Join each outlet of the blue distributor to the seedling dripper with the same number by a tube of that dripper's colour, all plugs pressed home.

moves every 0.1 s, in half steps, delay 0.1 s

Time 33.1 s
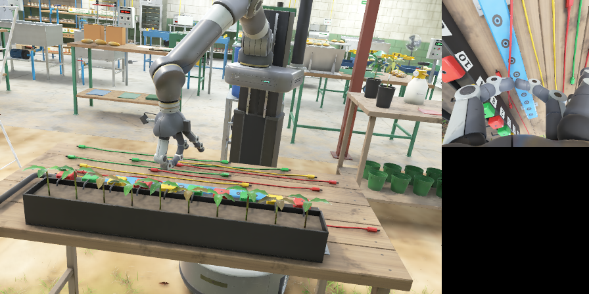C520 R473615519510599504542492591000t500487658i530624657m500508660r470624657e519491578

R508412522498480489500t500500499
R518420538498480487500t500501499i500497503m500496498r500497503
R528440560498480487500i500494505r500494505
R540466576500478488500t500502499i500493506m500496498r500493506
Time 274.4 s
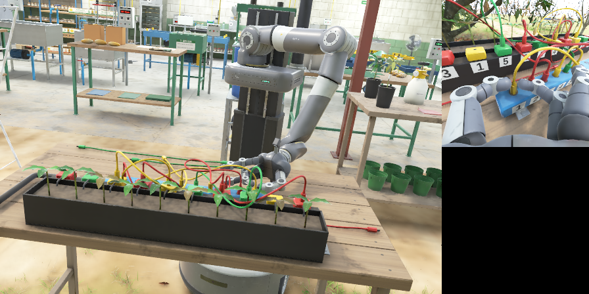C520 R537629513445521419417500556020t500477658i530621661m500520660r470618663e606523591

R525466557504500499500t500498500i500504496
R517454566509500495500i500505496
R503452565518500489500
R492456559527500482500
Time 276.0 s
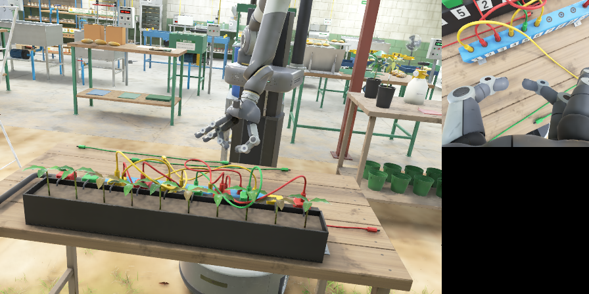C520 R516615551477591466414497551024t500475658i530625657m500523660r470625657e549458601

R439492534536492482500
R435492538535490484500
R434492540533486485500
R432492541533484487500
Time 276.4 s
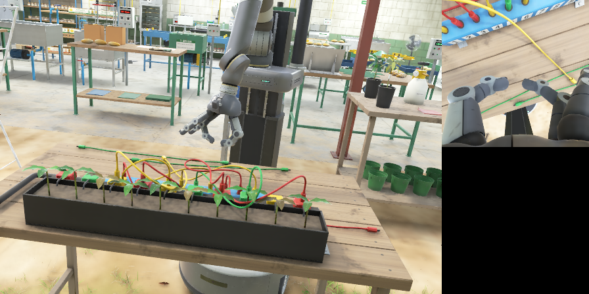C520 R503613560490599489409496542024t500475658i530625657m500523660r470625657e530455605

R427492544530480489500
R425494546528476491500
R425494548525472494500
R425494548523470496500
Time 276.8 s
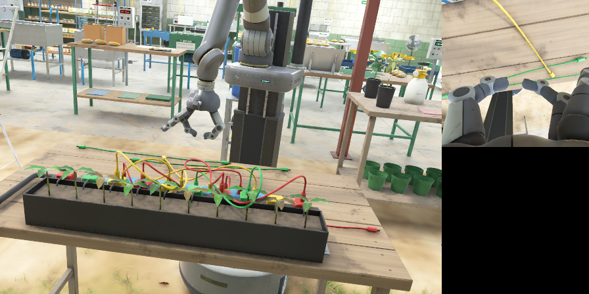C520 R487611571497600509403495524024t500475658i530625657m500523660r470625657e519457606

R427492546520468499500
R429494545516466501500
R436502542512464502500
R443510537508464503500
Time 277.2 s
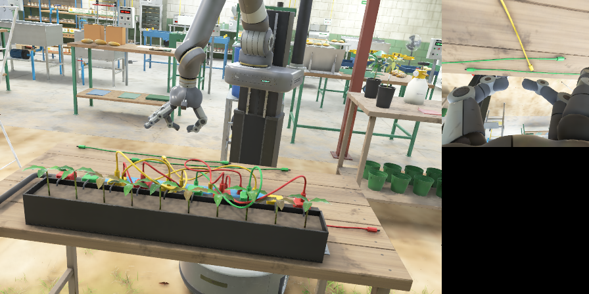C520 R472611581494598519400494498024t500475658i530625657m500523660r470625657e512459606

R452516530506464503500
R461524526504464503500e478512498
R468536521501462504500e477516494
R472548520499464504500e476524484
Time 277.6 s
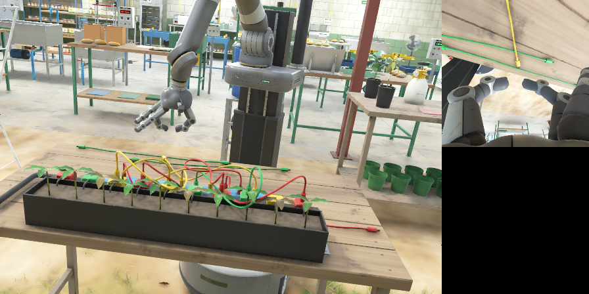C520 R462616587486597519405493469024t500475658i530625657m500523660r470625657e507462606

R477566514500470502500
R484582509500478502500
R491574505500486502500
R500552500
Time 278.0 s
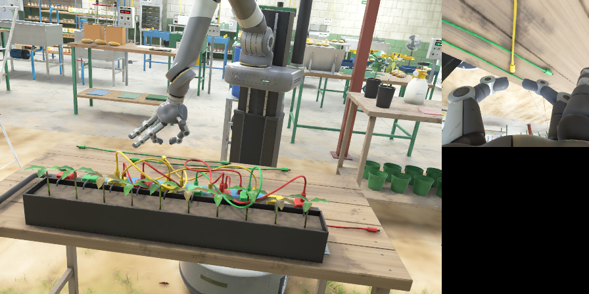C520 R458632589482597517412492453024t500475658i530625657m500523660r470625657e502473598

R502528500
R500510500
R498502500
hold
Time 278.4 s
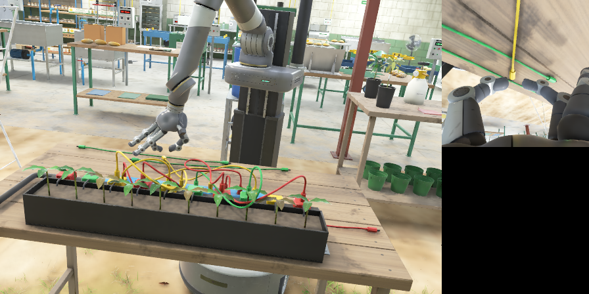C520 R459636589482597516412491453024t500475658i530625657m500523660r470625657e501476595

hold
hold
R500518500
R500538500
R500540500500502500500
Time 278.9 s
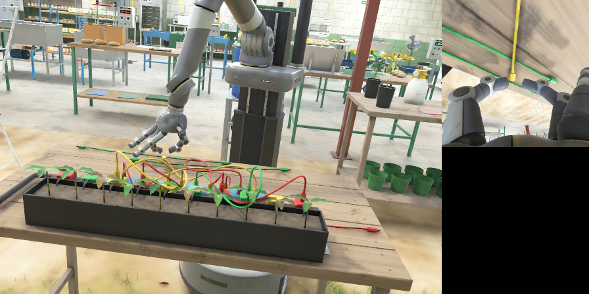C520 R459640589482597516412492453024t500475658i530625657m500523660r470625657e500479593

R500532500
R500526500
R500524500
R500514498
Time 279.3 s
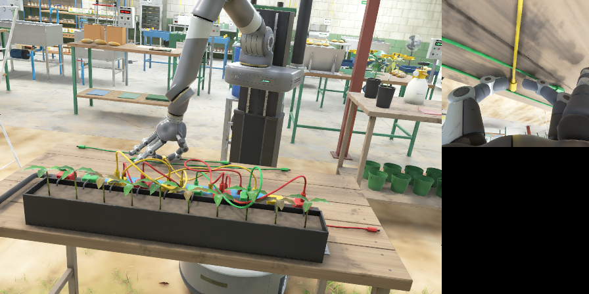C520 R458646589482597516412491454024t500476658i530625657m500523660r470625657e499485590

R500506500
hold
Rt500499501
hold
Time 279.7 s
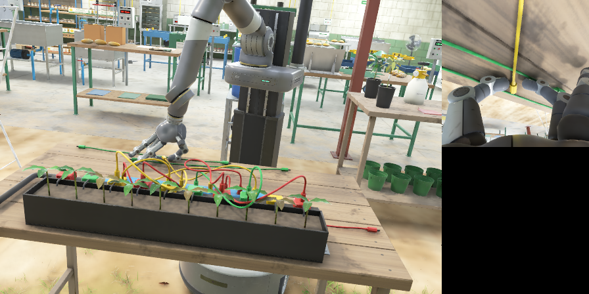C520 R459646589482597516412492454024t500476657i530625657m500523660r470625657e499485590

Rt500499502
Rt500502502m500496500
Rt500503501m500495500
Rt500504501m500495500
Rm500495500
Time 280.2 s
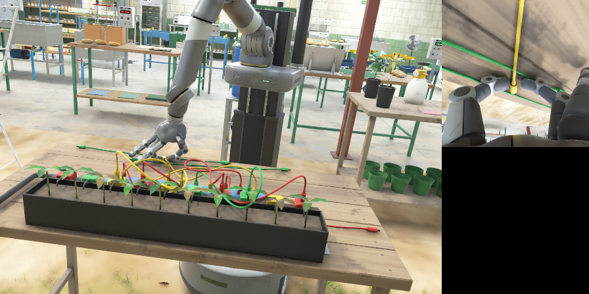C520 R459646589482597516412492453017t500478657i530625657m500519660r470625657e499485590

Rt500503501m500495500
Rm500495500
Rt500503501m500495500
Rt500503501m500495500
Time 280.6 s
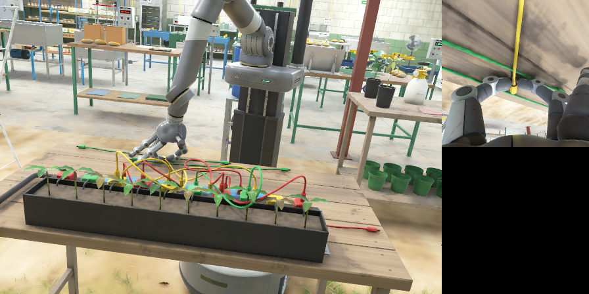C520 R459646589482597516412492453009t500481657i530625657m500513660r470625657e499485590

Rt500503501m500495500
Rt500499500m500498498
Rt500502499i500496503m500494496r500497502
Rt500505497i500493506m500489493r500493506
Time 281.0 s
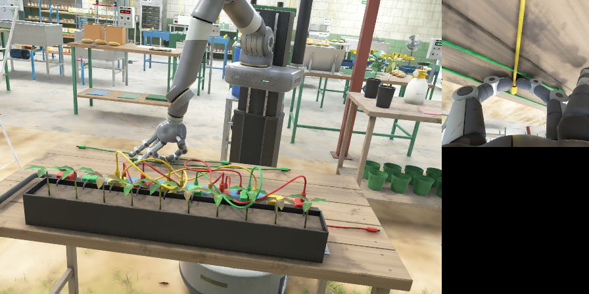C520 R459646589482597516412492454005t500482657i530624658m500510660r470624658e499485590

Rt500507497i500493506m500489493r500493506
R500500500t500508497i500492506m500489494r500492506
R500494500i500492506r500492506
R500472500t500506498i500492506m500491496r500492506
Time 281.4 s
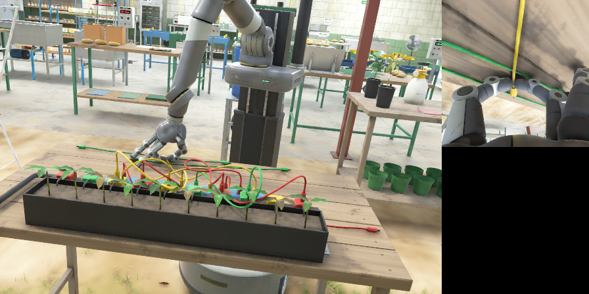C520 R458646589482597516412491454001t500484657i530614665m500508658r470614666e499485590

R500446500t500504499i500492505m500494498r500492505
R500420500498502500500t500503499i500492505m500495498r500492505
R502404498496506497500t500504498i500492505m500494497r500494504
R508398491495514495500i500492504r500493504
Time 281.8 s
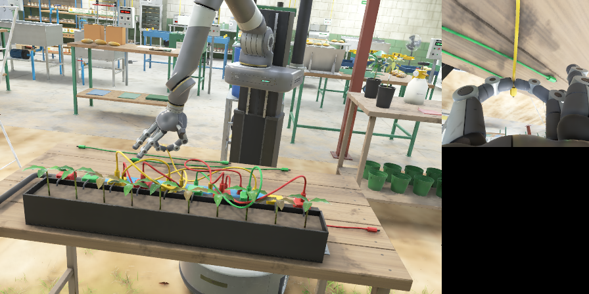C520 R459630589483597515411491455001t500483657i530605672m500508659r470605671e502471599

R516402480491520492500t500505498m500492496r500495503
R528414466487526492500t500506497m500491495r500498501
R538428454483530491500t500507497i500496502m500490495r500498501
R549446439481530491500t500508496i500496502m500489494r500499500
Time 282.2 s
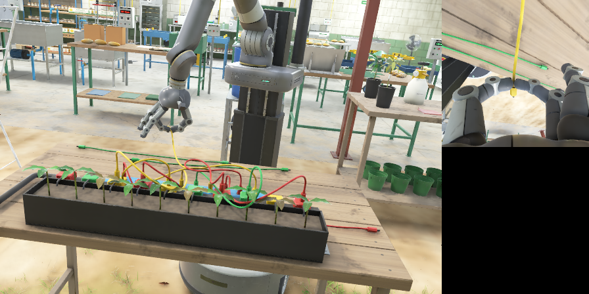C520 R465611582490599508404492473001t500484657i530598675m500508659r470601674e506457613

R557462429479528492500t500508496m500487493
R562476421479526494500t500508496r500498500
R566486420479524494500r500497501e516492503
R566492420476522496500t500509496r500496502
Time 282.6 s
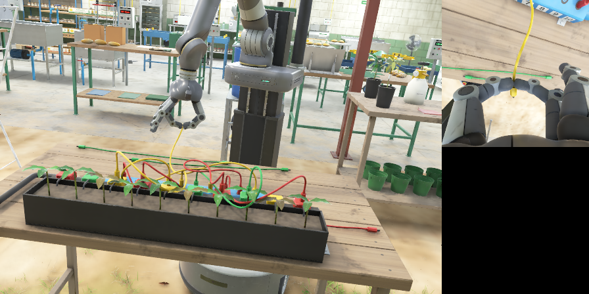C520 R478605565494600494400494494000t500484658i530595676m500507660r470598675e511453615

R566492420474520498500
R566492420474518498500
R566492420472518499500
R566492420469516501500
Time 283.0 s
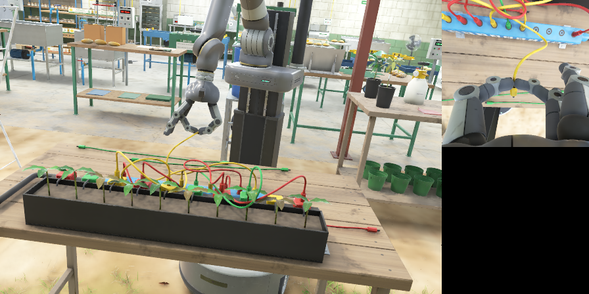C520 R492603547493597476401495511000t500485658i530595676m500508660r470595676e518453613

R566492420467516502500
R566492422465514504500
R564492424464512506500
R561492425464512506500t500506497i500502499m500491495r500502499
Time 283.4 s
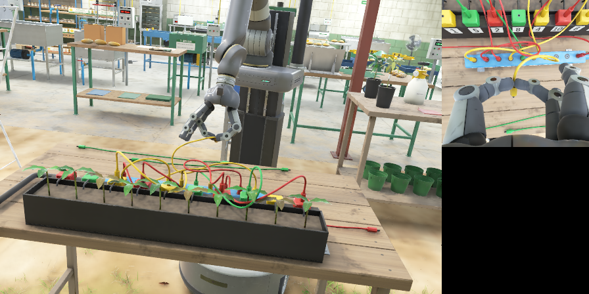C520 R507601529486588454403497522000t500485658i530595676m500508660r470595676e527454607

R561494425464512508500t500503498i500506497m500494497r500506497
R561494427464512508500i500511494r500511494e562528458
R559492429464510510500t500504498i500511494r500511494
R557492431463508512500t500505497m500492496
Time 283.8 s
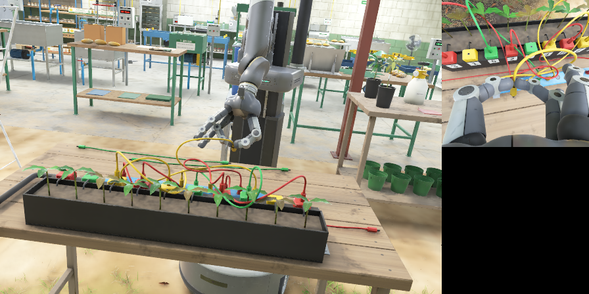C520 R520599512477572434405499532001t500484658i530604671m500508660r470605671e540459599

R554494432463508512500
R556496432463508512500t500506497i500499500m500491495r500499500
R556494432465508514500
R557496431465508514500t500507496i500497502m500489494r500497502
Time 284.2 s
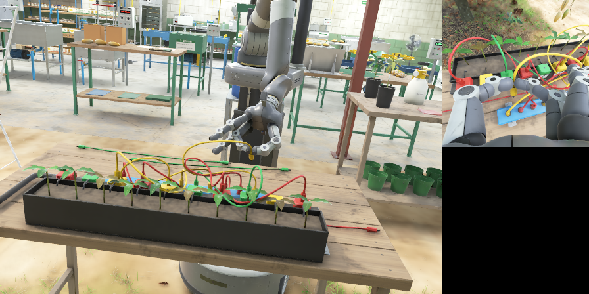C520 R532597497467550420407499538000t500484658i530606670m500508660r470606670e553470589

R557504429465506514500i500497502r500497502
R548530431472506511500t500508496i500496503r500496502
R534554441478504508500t500505497i500498501m500492496r500498501
R517558462487502506500t500504498i500503498m500494497r500503498
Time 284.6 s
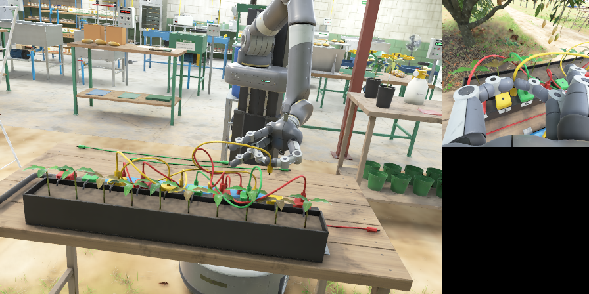C520 R542602482460530413409500542000t500484658i530603673m500508660r470602672e564490579

R505548483i500507496r500507496
R499526494i500508495r500508496
R498510500
R498502500t500505497i500499500m500493496r500499501
